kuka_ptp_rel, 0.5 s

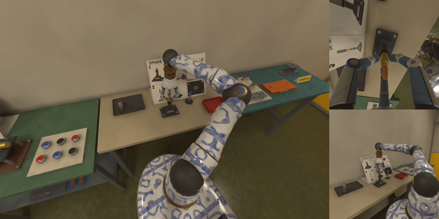R joints 75 67 98 97 -66 94 -126, 480 -188 141, 0 -1 -100, -87 49 0, 26, tips 0 -21 146, 19 11 146, -17 10 146. Torso joints 477. Base. Camera 7 113 678, 56 -32 -76, -49 -87 0

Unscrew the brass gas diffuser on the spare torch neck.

PTP_REL {A1 0.55, A2 -7.80, A3 -6.96, A4 0.02, A5 6.74, A6 -7.11, A7 55.50}
GRIP(26.7)
SET_index({index_x -1.5, index_y -0.5, index_z 0.6})
SET_torso({t1 1.2})
